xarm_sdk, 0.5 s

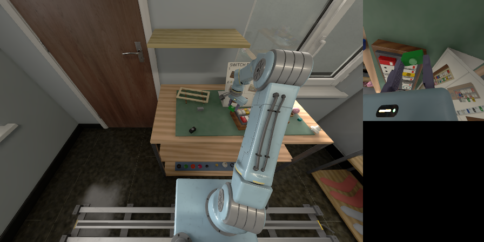R 592 -115 112, 0 1 -100, 82 57 1, 41. Base. Camera 17 186 636, 64 1 -77, 2 -100 0
arm.set_servo_cartesian([592.4, -115.1, 112.3, 179.5, -0.4, 124.8])
arm.set_gripper_position(484)
base.move(0.0, 0.0, 0.0)

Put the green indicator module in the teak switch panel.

arm.set_servo_cartesian([606.5, -235.6, 129.8, 179.7, -0.3, 105.5])
arm.set_gripper_position(369)
base.move(0.0, -0.1, 0.0)
